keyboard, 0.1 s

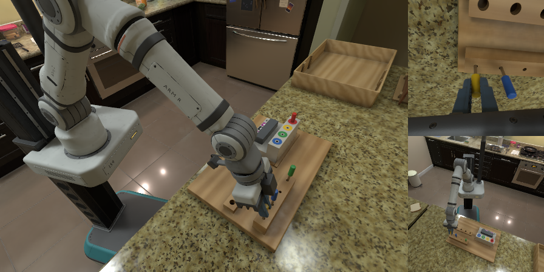R 113 484 250, 34 93 -16, 46 -1 89, 12. Camera 601, -5 69 73, 100 7 0

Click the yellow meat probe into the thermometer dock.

> a1 r10 x12
